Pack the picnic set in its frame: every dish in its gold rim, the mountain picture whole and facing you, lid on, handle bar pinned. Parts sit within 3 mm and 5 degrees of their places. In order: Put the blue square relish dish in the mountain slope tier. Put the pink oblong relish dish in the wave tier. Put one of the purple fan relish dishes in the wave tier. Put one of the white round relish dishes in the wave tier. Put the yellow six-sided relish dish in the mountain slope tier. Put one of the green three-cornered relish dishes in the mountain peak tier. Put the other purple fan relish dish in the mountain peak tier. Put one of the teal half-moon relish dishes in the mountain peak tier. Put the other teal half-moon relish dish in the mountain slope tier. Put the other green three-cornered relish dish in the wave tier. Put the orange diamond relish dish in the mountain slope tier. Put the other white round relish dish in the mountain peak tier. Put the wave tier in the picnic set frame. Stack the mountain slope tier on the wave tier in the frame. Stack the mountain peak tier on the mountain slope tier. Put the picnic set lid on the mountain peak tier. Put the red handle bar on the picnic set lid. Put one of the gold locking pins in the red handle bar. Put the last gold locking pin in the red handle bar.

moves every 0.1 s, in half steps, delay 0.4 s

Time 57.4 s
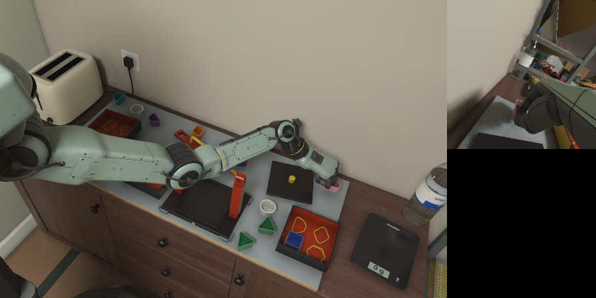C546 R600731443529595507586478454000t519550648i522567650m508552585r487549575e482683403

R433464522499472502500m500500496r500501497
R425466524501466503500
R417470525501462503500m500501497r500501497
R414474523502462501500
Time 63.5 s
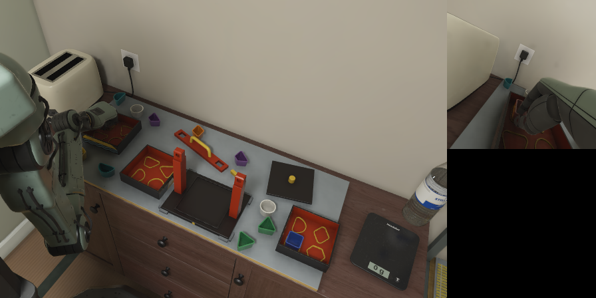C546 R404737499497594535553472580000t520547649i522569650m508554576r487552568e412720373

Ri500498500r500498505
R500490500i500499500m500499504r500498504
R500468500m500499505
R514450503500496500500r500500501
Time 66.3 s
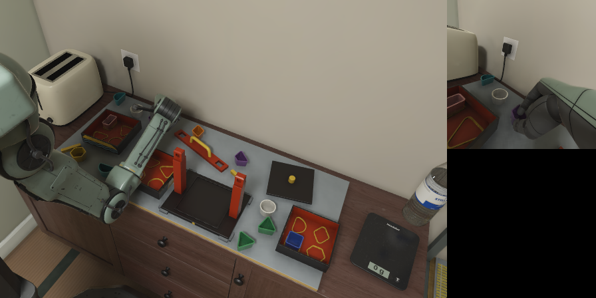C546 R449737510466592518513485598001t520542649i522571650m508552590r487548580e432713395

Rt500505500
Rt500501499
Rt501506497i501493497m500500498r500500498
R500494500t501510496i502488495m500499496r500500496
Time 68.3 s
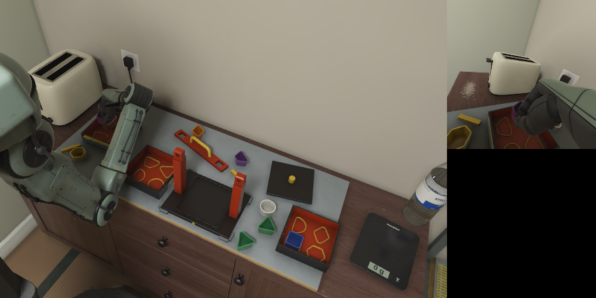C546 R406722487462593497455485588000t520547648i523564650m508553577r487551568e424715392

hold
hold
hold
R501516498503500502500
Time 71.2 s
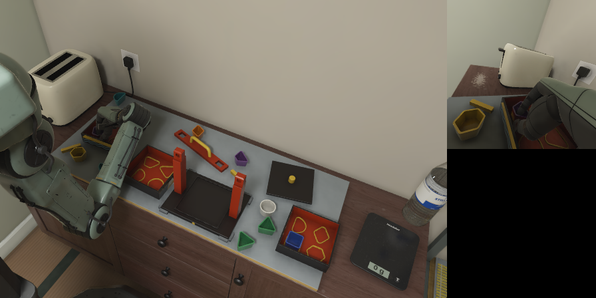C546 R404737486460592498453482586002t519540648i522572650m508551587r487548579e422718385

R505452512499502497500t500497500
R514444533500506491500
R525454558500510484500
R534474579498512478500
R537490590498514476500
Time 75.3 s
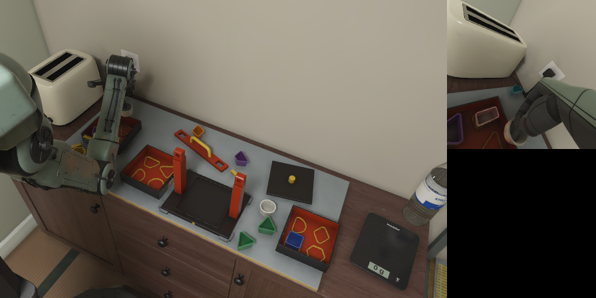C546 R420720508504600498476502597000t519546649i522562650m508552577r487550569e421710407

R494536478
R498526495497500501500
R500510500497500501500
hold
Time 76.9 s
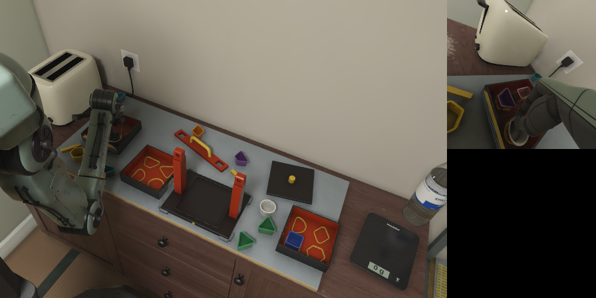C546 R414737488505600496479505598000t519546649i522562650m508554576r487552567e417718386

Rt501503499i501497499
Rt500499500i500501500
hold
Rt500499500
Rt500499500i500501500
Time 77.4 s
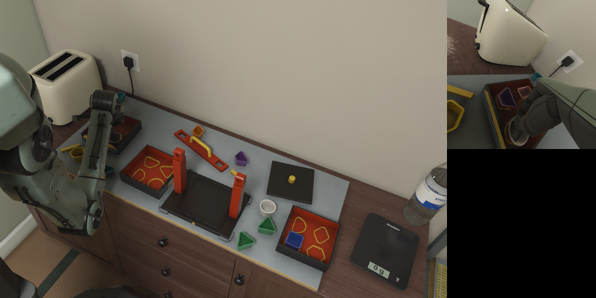C546 R414737488505600496479505598000t519546649i523562650m508554576r487552567e417718386

Rt500497500i499503500
Rt500493500i498510499m500499504r500499504
Rt500492500i498511500m500497506r500498506
Rt501495500i499509500m500496507r500499506
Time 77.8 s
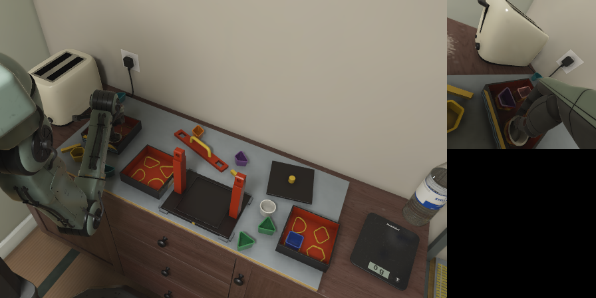C546 R414737488505600496479505598000t519543649i522564650m508554576r487552567e417718386

Rt500499500m500500507r500499507
Rr500499506
R500496500t500501500m500502504r500498505
R500478500
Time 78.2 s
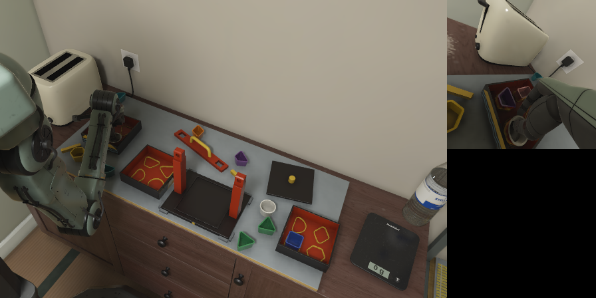C546 R414737488505600496479505598007t519536649i521573650m508552581r487550572e417718386

R497456498m499500502
R475446484502506497500m499500502
R451448465504510493500
R432466453504514489500m500500501
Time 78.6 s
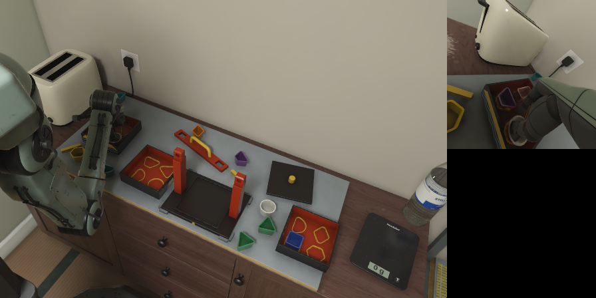C546 R414736488505600496479505598008t519537649i521576650m508553587r487548579e417717387

R424488448505516487500
R424504448504516489500
R425514449504514489500
R435522457503512490500
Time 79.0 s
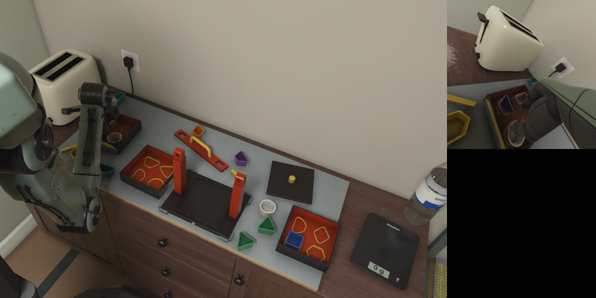C546 R407725483508600499484503599008t519537649i521576650m508553589r487548579e413718385

R460534473501508494500
R484540488
R497526498
hold
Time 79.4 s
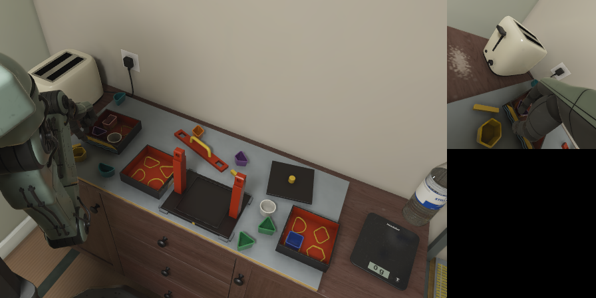C546 R391726472518598501496500600008t519537649i521576650m508553589r487548579e410720375

R500500500
hold
hold
R502514501500502500500t500501500i500499500
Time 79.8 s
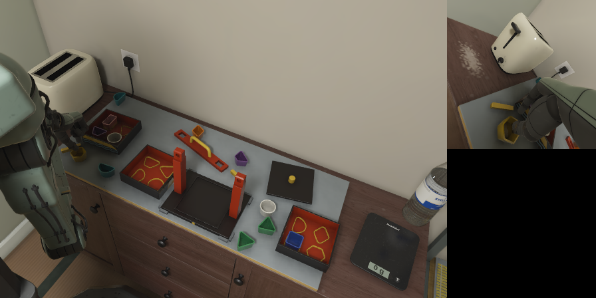C546 R388732469520598501499499600008t519537649i521576650m508553589r487548579e410720372

R501528503t500505500i500496500
R499528502t500505500i500495500
R500522500t500505500i500495500
R501516498t500505500i501495500
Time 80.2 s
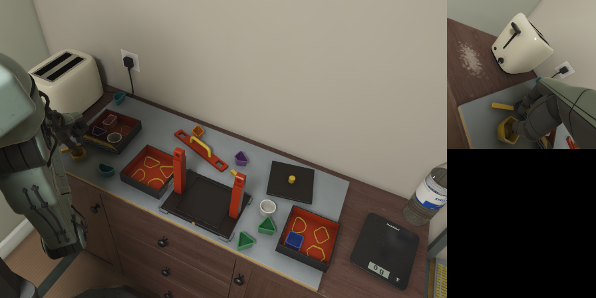C546 R388733469519598501499499600008t519537649i521576650m508553589r487548579e411720371

Rt500505500i501495500
R500502500t500505500i501495500
Rt500505500i500495500
Rt500501500i500497500
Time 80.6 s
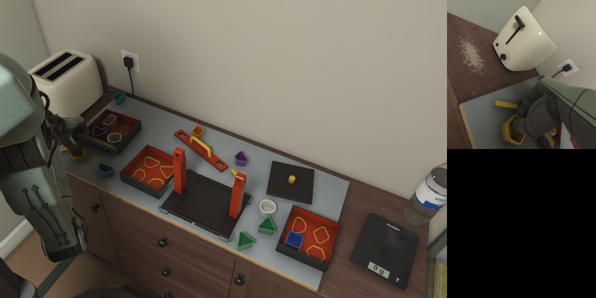C546 R388738470520598500500500600000t519542649i521571650m508553589r487548579e412720369

Rt501505498i501495498m500500499r500501499
R502498501t501510496i502490496m500500496r500500497
R502482501t502513495i502488495r500500496
R510466499m500500496
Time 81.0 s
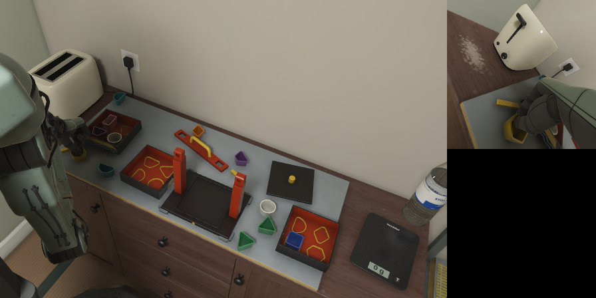C546 R388739470520598501500500600000t519547649i522566651m508553589r487548579e412720369

R541458496500504500500t501512496m500500496r500500497
R577458490497506501500i502488496m500500496r500500497
R595464487497506501500m500500496r500500497
R602470486498508499500m500500496r500501497
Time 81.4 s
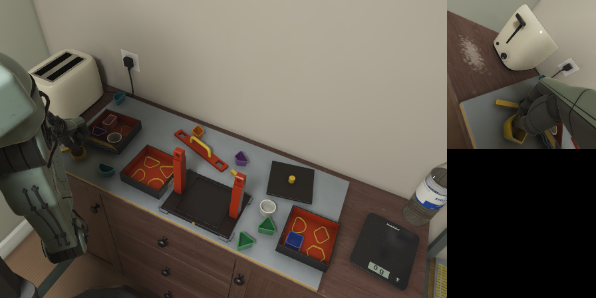C546 R388736470520598501499499600000t520548648i522564650m508553586r487548576e411720370

R605476485498508499500r500501497
R605478488501508498500m500500497r500501497
R606480486501508498500
R606480484498508499500m500501497r500501498
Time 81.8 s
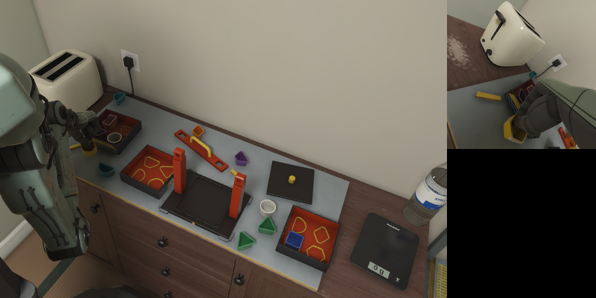C546 R405728467519598499504500600000t519548648i522564650m508553581r487548572e413720369

R606482484498510499500
R605482485499510497500
R604482483499508497500r499502499
R605484481498508499500
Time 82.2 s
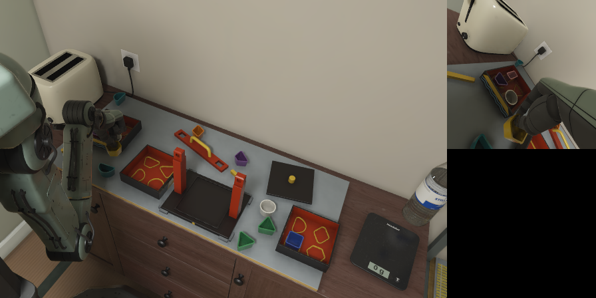C546 R428723464518598498509500600000t519548648i522564650m508553577r487549569e416720369

R606484479498510499500
R605486476499510497500
R603486475499510497500
R602488474499510497500
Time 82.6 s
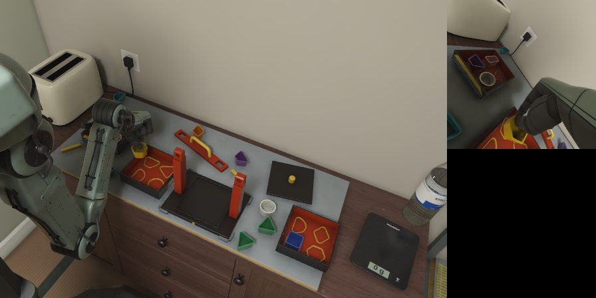C546 R451719460518598496516501599000t519548648i522564650m508554575r486551567e420720373

R603488473500508500500
R603490468500508500500
R602490466499510497500
R600492465499510497500
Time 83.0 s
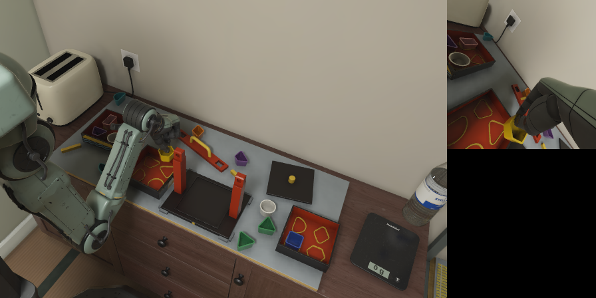C546 R474716455518598495523501597000t519548648i522564650m508554575r486552567e427718378

R599492462499510497500
R599494459498510499500
R596496455500508500500
R595496453501508498500
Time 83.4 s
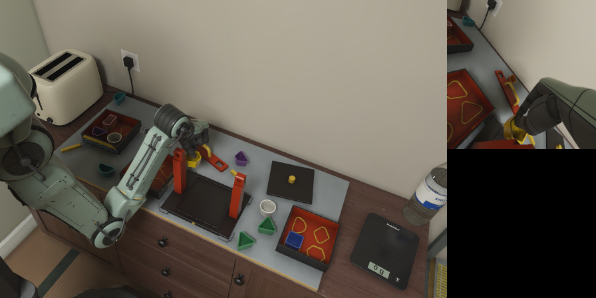C546 R497714448517598494529501596000t519548648i522564650m508554575r486552567e438716381

R595498450499508497500
R594500447499508497500
R591500444501510498500
R590502443501510498500
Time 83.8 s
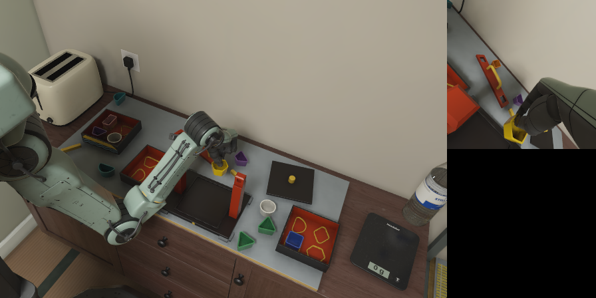C546 R519713438516598492535501594000t519548648i522564650m508554575r486552567e449713380

R587504439499508497500
R586506436499508497500
R585506435501508498500
R583508434499508497500
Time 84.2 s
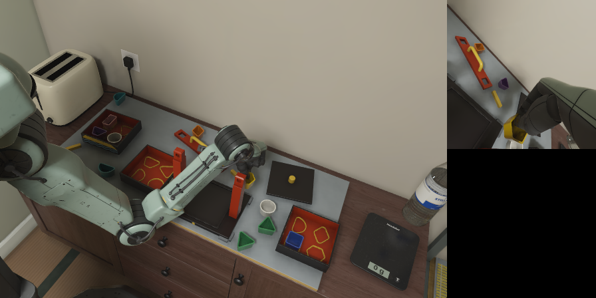C546 R539713426516598492542501591000t519548648i522564650m508554575r486552567e460709377

R580508430499508497500
R579510429501508498500
R579512429501508498500
R577516429499508497500
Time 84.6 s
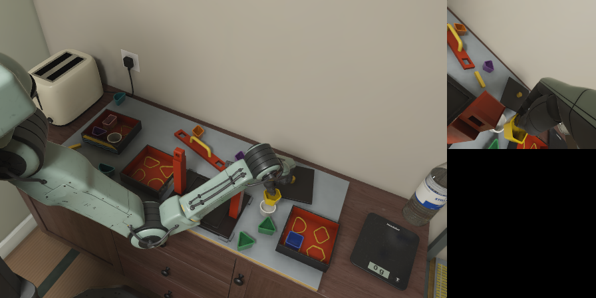C546 R558715412516598491547500588000t519548648i522564650m508554575r486552567e470704372

R574522429499508497500
R569526435499508497500
R548534456
R524536477
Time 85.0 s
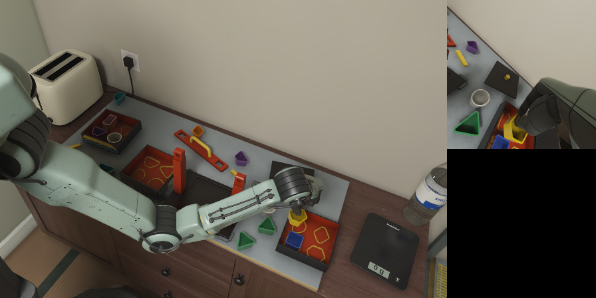C546 R576718396516598490552500585000t519548648i522564650m508554575r486552567e480697366

R508524493
hold
R499500502500502500500
hold
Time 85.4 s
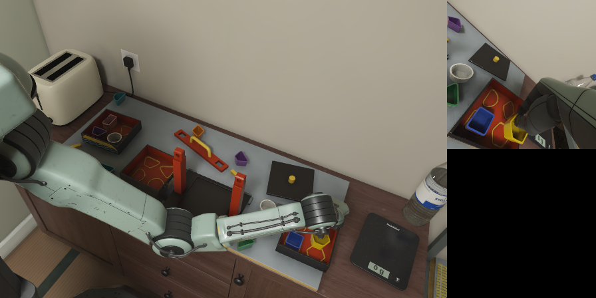C546 R589724384516598490555500583000t519548648i522564650m508554575r486552567e485693361

hold
hold
hold
hold
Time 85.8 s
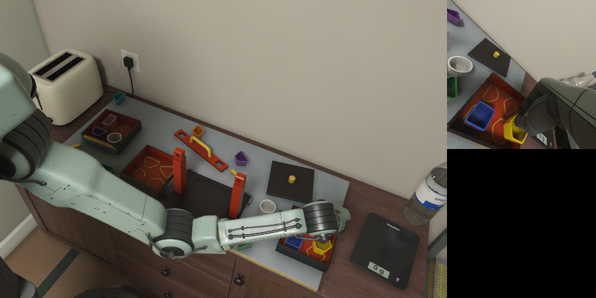C546 R589726384516598489556500583000t519548648i522564650m508554575r486552567e485693361

R499500502
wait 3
R497516501496498500500
R496534503494498499500
R498542503
R502538501
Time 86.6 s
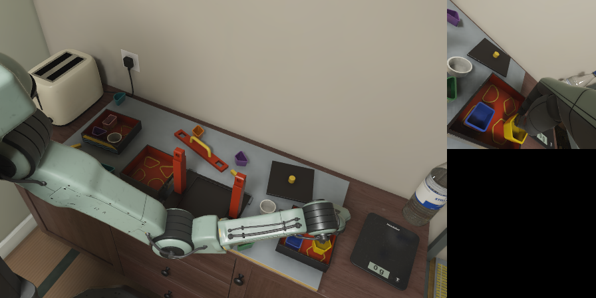C546 R589726384516598489556500583000t519548648i522564650m508554575r486552567e485693361

R500530500
R498518499
R498508499
R500502500
